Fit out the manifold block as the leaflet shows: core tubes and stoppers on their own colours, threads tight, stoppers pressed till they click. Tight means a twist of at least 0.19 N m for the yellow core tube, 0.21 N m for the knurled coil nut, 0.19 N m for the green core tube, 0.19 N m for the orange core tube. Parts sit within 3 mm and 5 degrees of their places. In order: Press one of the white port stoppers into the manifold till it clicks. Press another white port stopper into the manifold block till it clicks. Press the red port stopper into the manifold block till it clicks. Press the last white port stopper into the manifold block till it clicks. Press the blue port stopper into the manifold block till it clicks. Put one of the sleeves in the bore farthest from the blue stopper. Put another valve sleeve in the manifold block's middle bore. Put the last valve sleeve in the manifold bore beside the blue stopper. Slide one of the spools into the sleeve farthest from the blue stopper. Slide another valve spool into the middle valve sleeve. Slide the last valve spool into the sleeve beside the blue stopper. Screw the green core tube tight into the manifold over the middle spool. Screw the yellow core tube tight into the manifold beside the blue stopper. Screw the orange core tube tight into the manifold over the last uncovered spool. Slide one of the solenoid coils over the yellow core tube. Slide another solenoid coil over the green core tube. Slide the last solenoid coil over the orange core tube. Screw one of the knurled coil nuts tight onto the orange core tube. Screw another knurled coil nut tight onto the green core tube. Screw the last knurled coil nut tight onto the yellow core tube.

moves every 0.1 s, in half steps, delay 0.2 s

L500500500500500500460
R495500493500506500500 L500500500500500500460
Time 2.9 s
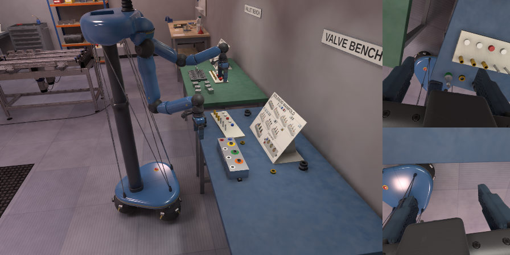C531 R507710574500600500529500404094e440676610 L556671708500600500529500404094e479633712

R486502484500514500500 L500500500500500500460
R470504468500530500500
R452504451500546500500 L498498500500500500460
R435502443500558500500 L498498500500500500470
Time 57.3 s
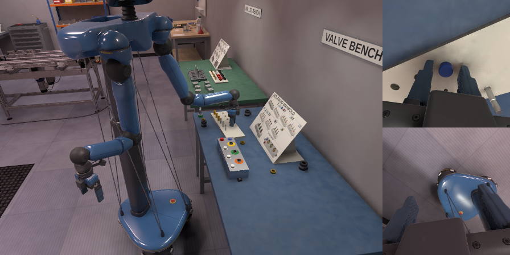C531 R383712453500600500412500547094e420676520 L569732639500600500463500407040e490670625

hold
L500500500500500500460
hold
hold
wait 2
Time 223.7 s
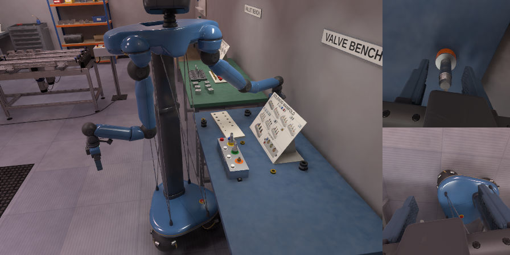C531 R364725526500600500460500592094e435689556 L654728682500600499599500516053e585659643

L500520500
L500510500
hold
hold
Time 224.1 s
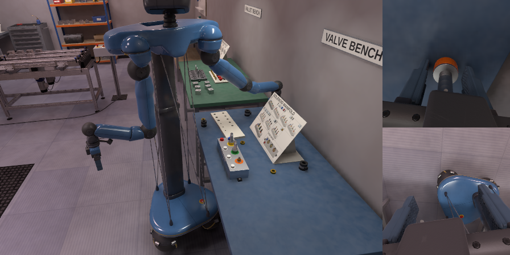C531 R364725526500600500460500592094e435689556 L654736682500600500599500516053e587657644

L500500500500500500460
L500500500500500500460
L500498500500500500460
hold
L500500500500500500460
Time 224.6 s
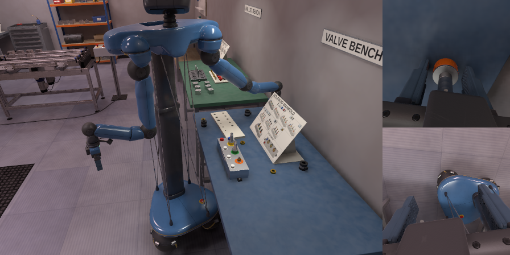C531 R364725526500600500460500592094e435689556 L654736682500600500599500516052e587656644

L500500500500500500490
L500496500500500500490
L500482500500500500490
L500466500
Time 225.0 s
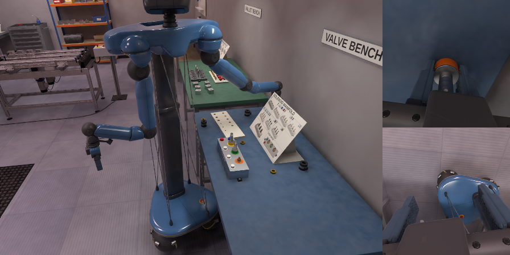C531 R364725526500600500460500592094e435689556 L654736682500600500599500516035e587656644

L500456500
L500452500
L498468500
hold
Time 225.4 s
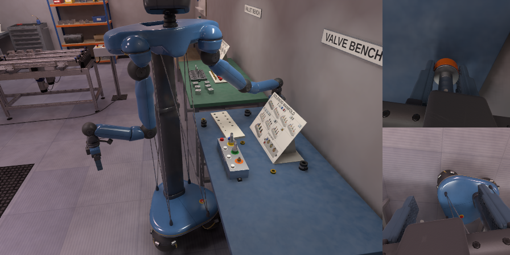C531 R365725526500600500460500592094e435689556 L654729682500600500599500516035e585659643

hold
hold
hold
L500498500
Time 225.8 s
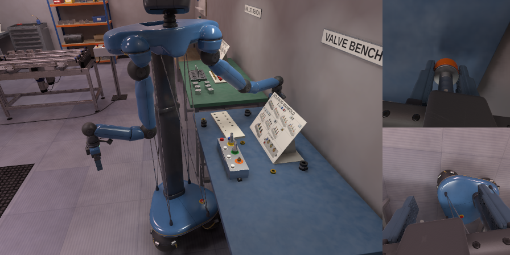C531 R364725526500600500460500592094e435689556 L654726682500600500599500516035e585659643

R498496500 L500494500
R500484500e500484500 L500482500e500484500
R500468500e500466500 L500468500e500466500
R500456500e500458500 L500454500e500458500
R498448500e496460498 L498446500e500460500
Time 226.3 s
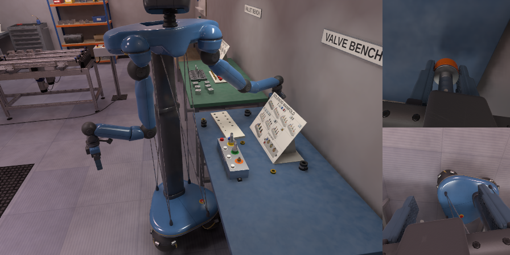C531 R365723526500600500460500592094e434688556 L654725682500600500599500516035e585658643

R498454500e498460500 L498452500e500460500
R500460500e500460500 L500458500e500458500
R500460500e500460500 L500458500e500460500
R500460500e500460500 L500458500e500460500
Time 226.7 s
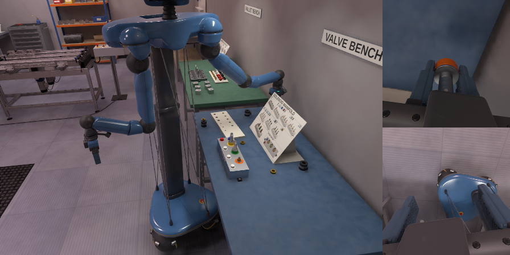C531 R364712526500600500460500592094e434678556 L654714682500600500599500516035e585649643

R500462500e500460500 L500462500e500458500
R500472500e504460502 L500472500e502458500
Re504474502 L500486500e502474500
hold
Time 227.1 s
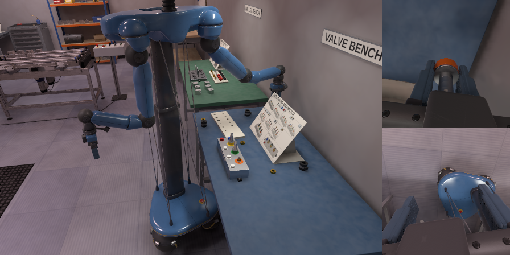C531 R365704526500600500460500592094e434669556 L654705682500600500599500516035e585640643

R500500500
hold
hold
L487484494
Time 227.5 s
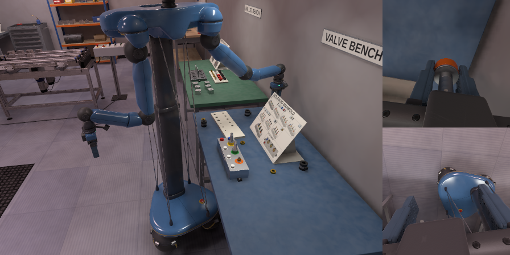C531 R364702526500600500460500592094e435666556 L654704682500600500599500516035e585637643

L472472486
L453466474
L434464463
L421468455
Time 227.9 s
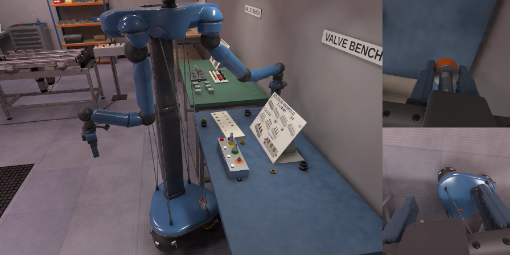C531 R365702526500600500460500592094e435666556 L651701681500600500599500516035e581641641

L414474450
L412488446
L414502445500498502500
L419516439
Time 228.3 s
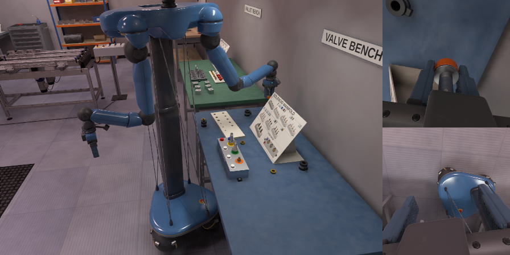C531 R364702526500600500460500592094e435666556 L635694672501600500599499516035e567653633

L422526433
L429526428
L435522423
L444518416
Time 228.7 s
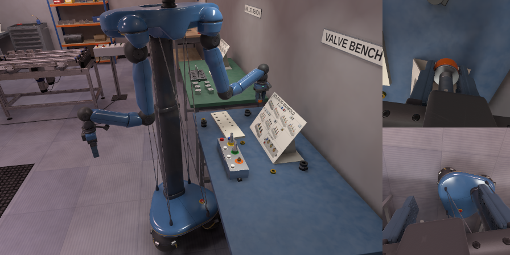C531 R364702526500600500460500592094e435666556 L617697658501600500599499517035e549662622

L453516409
L466514405
L474514404
L480512403
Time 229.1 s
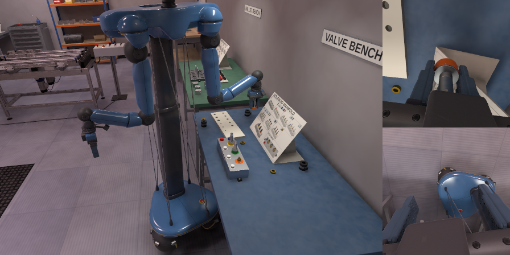C531 R364702526500600500460500592094e435666556 L604701640500600501599500517035e533666612

L485510399
L489508398
L491508400
L491508398498498500500
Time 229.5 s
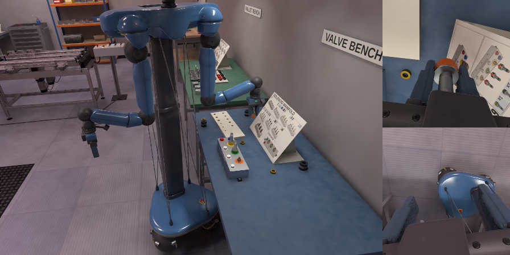C531 R364702526500600500460500592094e435666556 L599704618500600501599500517035e522666610

L491508398
L489506398
L487506397
L483506399
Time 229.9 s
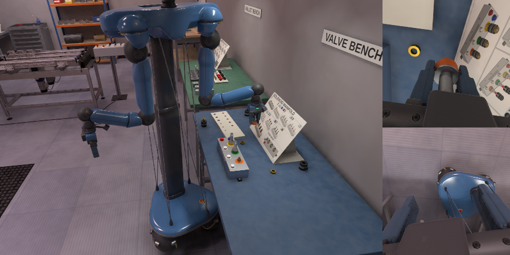C531 R364702526500600500460500592094e435666556 L597706596500600501598500518035e520666611

L479506400
L472506402
L468506403
L462506406
